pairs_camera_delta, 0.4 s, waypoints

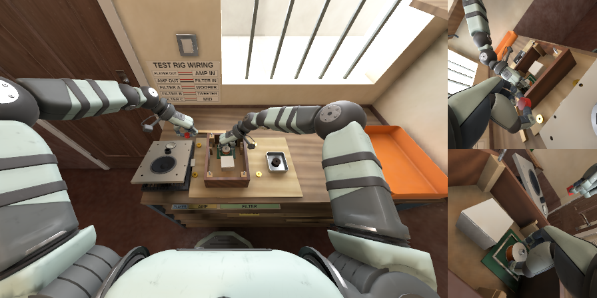R 11 2 719, -1 57 82, -100 -1 -1, 20, tips 11 17 104, 12 61 105, 5 38 53, -8 36 47. L -147 -52 612, -1 57 82, -100 1 -1, 9, tips 14 -23 91, 15 -53 92, 6 -37 55, -8 -35 49. Base. Head 0 55. Camera 637, 0 -57 -82

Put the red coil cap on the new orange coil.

R: position x=+1 y=-1 z=-1 rotation rx=+0.0 ry=+0.0 rz=+0.0 grip=+3 thumb thumb_x=+0 thumb_y=-2 thumb_z=+0 index index_x=+0 index_y=+2 index_z=+0 middle middle_x=+0 middle_y=-1 middle_z=+1 ring ring_x=+0 ring_y=+0 ring_z=+1 | L: position x=+0 y=+0 z=+0 rotation rx=+0.0 ry=-0.1 rz=+0.0 grip=-9 thumb thumb_x=+2 thumb_y=-15 thumb_z=-7 index index_x=+3 index_y=+16 index_z=-9 middle middle_x=+0 middle_y=+0 middle_z=-1 ring ring_x=+0 ring_y=-1 ring_z=-1 | base forward=+0 left=+0 turn_left=+0.0
